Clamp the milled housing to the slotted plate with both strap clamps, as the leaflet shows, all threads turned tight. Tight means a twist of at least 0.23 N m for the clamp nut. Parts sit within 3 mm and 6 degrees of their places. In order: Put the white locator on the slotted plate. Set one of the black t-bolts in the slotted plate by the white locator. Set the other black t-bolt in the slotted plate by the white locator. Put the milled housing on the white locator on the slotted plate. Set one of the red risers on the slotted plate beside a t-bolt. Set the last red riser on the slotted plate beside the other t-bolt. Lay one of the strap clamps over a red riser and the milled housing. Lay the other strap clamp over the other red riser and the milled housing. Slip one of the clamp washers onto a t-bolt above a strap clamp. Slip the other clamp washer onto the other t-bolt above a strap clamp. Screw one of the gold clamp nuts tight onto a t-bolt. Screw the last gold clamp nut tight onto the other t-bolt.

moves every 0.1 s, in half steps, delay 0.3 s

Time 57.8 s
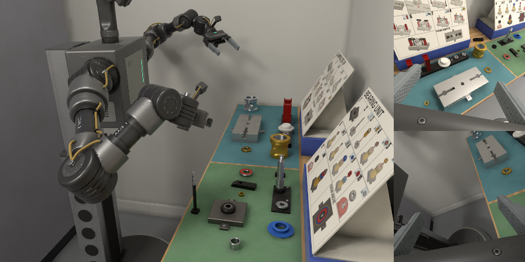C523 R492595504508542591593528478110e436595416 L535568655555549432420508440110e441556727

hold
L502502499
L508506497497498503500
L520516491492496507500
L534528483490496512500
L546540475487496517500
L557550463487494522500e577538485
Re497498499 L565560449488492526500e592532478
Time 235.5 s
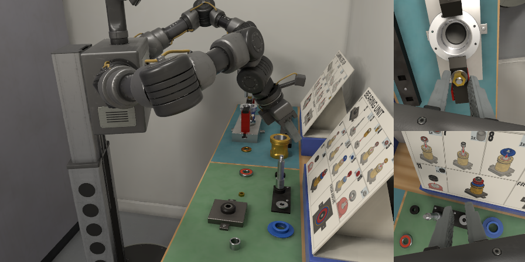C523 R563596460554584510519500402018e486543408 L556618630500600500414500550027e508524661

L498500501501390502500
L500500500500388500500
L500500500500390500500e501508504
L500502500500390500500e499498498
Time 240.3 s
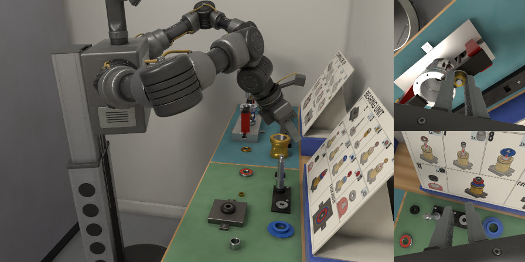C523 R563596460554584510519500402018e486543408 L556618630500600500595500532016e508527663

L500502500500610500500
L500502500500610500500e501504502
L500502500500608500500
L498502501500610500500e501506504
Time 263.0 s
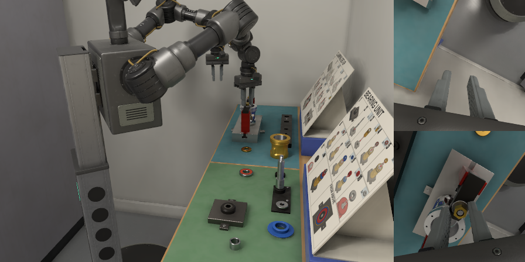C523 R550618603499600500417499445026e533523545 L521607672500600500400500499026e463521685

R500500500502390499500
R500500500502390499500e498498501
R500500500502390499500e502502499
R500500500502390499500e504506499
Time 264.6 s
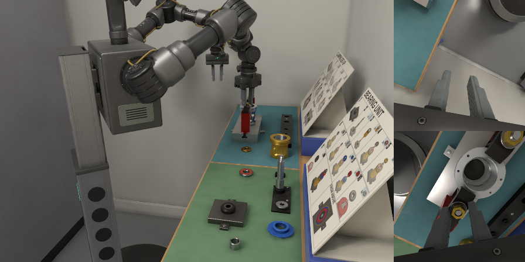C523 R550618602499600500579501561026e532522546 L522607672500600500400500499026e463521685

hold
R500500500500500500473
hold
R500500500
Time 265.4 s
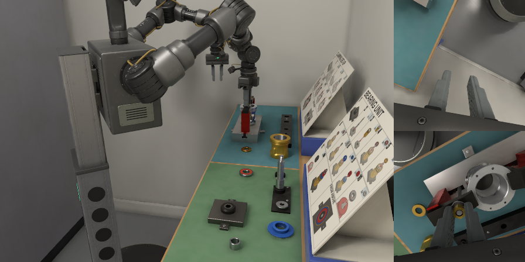C523 R550618602499600500546500589016e531521546 L521607672500600500400500499026e463521685

hold
R500500500499544498500
R500500500499586498500
R500500500500606500500
R502500499498606501500
R500500500498608501500
R500500500498608501500
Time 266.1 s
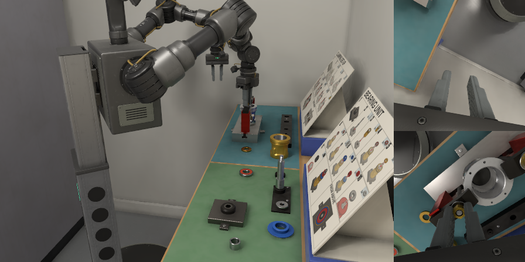C523 R549618603499600500570500571015e533523545 L521607672500600500400500499026e463521685

R499500498500606500500
R499500498500606500500
R500500500498606501500e506516500
R498500501498606501500
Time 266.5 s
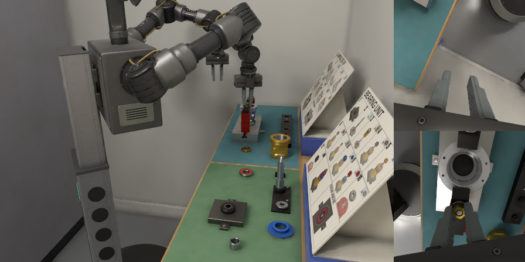C523 R550618603499600500600501501015e536528544 L521607672500600500400500499026e463521685

R498500501498608501500e499500503
R498500501498606501500e498496501
R498500501499606503500e498498501
R498498501501606502500e499498498
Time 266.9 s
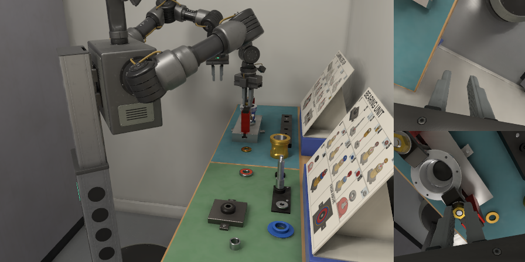C523 R550618602499600501572501430015e538532543 L522607672500600500400500499026e463521685

R498498501501606502500e501500497
R498498501501608502500e501498497
R498498501501606502500e502500499
R498498501501608502500e502500499
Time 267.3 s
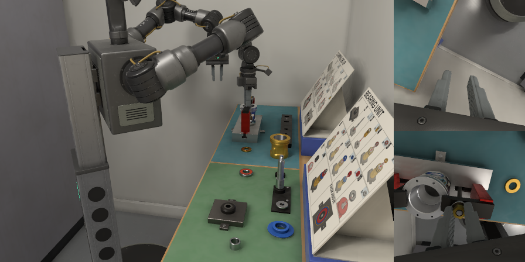C523 R550618602499600500502500400015e538531544 L521607672500600500400500499026e463521685

R498498501501608502500e501500497
R498498501501608502500e502502499
R498498501500606500500e499498498
R498498501501606502500e501498497
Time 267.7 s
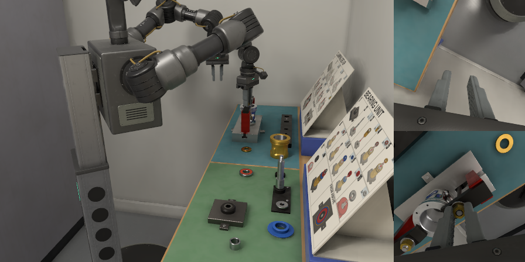C523 R550618602499600500431500427015e538531544 L522607672500600500400500499026e463521685

R500498500501608502500e501498497
R500498500501608502500
R500498500500608500500e503504497
R500498500500598500500
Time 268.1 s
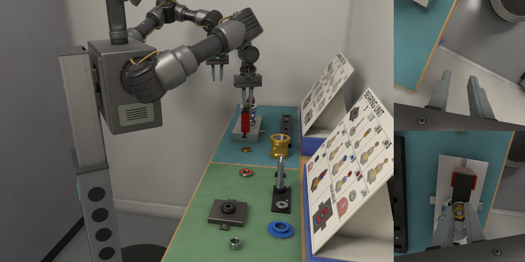C523 R550618602499600500400499497015e538531544 L521607672500600500400500499026e463521685

R498498501500562500500
R500498500500524500500
R500498500
hold
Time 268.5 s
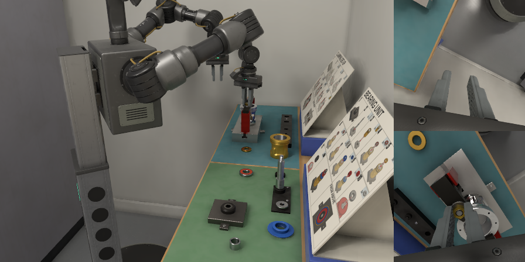C523 R550618602499600500426499567015e538533544 L522607672500600500400500499026e463521685

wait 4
R500496500
hold
hold
R497496499502500499511
hold
hold
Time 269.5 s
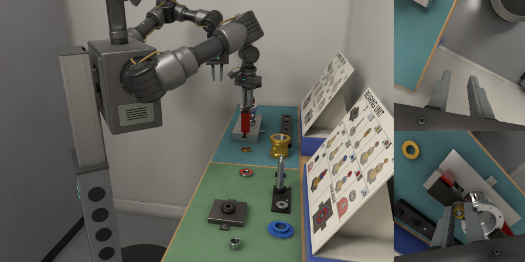C523 R550618602499600500433499574015e539533544 L522607672500600500400500499026e463521685

hold
R500500500500476500500
R500500500500434500500e491482503
R500500500500402500500
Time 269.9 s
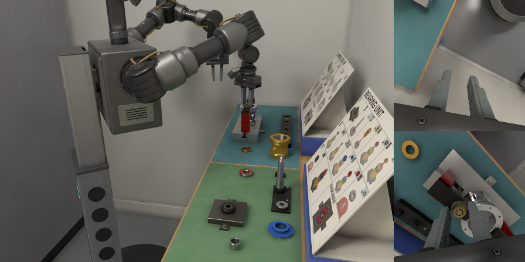C523 R549617602499600501433499574026e539533543 L521607672500600500400500499026e463521685

R500500500500392500500
R500500500502390499500e486474503
R500500500502390499500
R499498498502390499500
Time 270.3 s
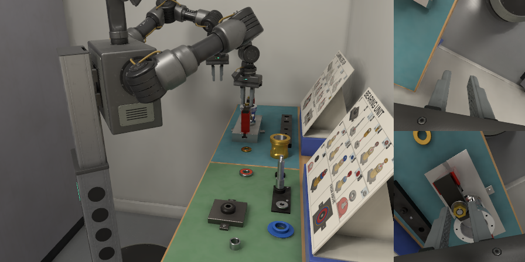C523 R550617602499600500409499541026e537530544 L522607672500600500400500499026e463521685

R499500498502390499500e483474506
R500498500502390499500
R500498500500390500500e489486506
R500500500500390500500e499498503
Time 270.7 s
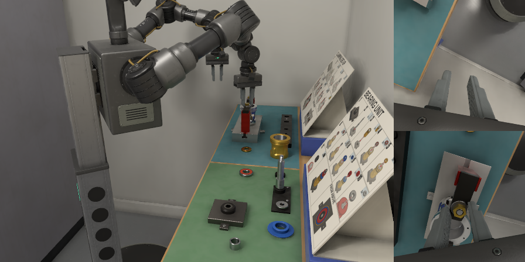C523 R550618602499600500407499463026e535525544 L521607672500600500400500499026e463521685

R500502500502390499500e502502499
R500500500502390499500e499500498
R500498500502390499500e499498498
R500498500502390499500e500498500
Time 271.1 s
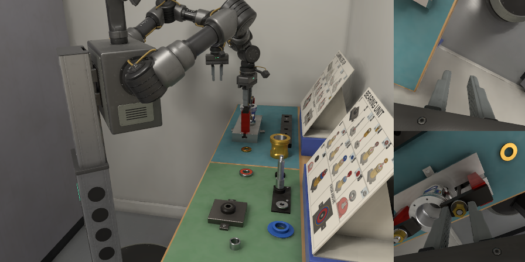C523 R550617602499600500463500407026e532522546 L521607672500600500400500499026e463521685

R500500500502392499500e500500500
R500500500502390499500e500500500
R500500500502390499500e502502499
R499500498502388499500e500498500
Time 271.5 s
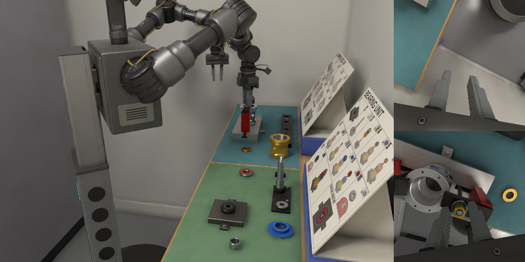C523 R550617602499600501541501409026e532522545 L521607672500600500400500499026e463521685

R499500498500390500500e498500501
R500498500500390500500e501504502
R498500501502390499500e502502499
R500500500502388499500e499496498
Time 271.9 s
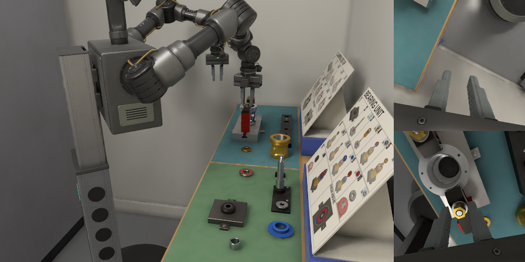C523 R550618602499600501594501466026e532522545 L521607672500600500400500499026e463521685

R499500498502388499500e498498501
R500498500502390499500e500500500
R500500500502390499500e498498501
R500500500500414500500
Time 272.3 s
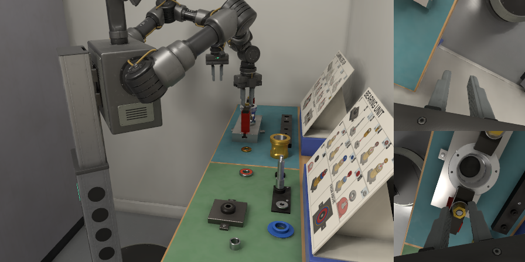C523 R550618602499600500590501544026e532522545 L521607672500600500400500499026e463521685

R500500500500456500500
R500498500500488500500
hold
R499500498500500500473
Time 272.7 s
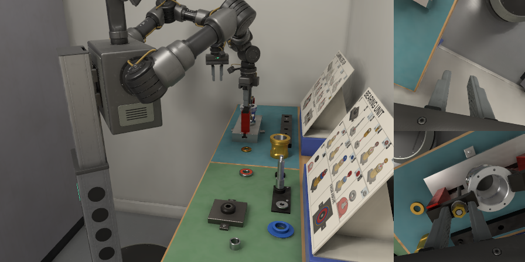C523 R550618602499600500536500593026e531521546 L521607672500600500400500499026e463521685

hold
R500500500
hold
hold
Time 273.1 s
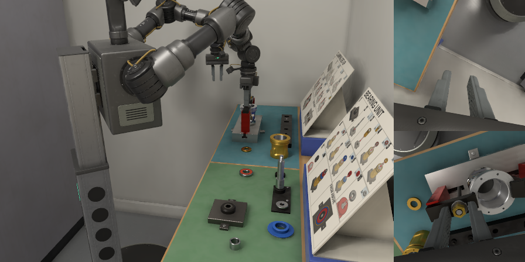C523 R550617602499600500531500595026e531521546 L521607672500600500400500499026e463521685

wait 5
R500500500
hold
hold
R500502500500546500500
R500502500500590500500
R500502500500608500500
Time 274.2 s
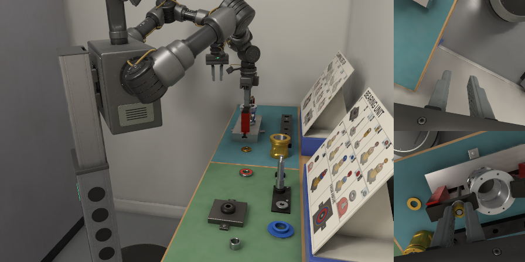C523 R550618602499600500531500595015e531521546 L521607672500600500400500499026e463521685

R500502500498610501500
R500502500498612501500
R500502500498610501500
R500502500500610500500
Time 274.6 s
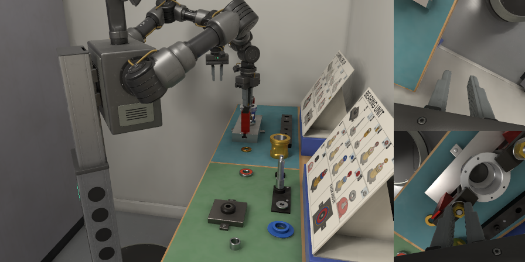C523 R549618602499600500580501560015e534524545 L521607672500600500400500499026e463521685

R499502498500610500500
R499502498498612501500e509518497
R500502500498610501500e503508501
R498502501498610501500e499500503
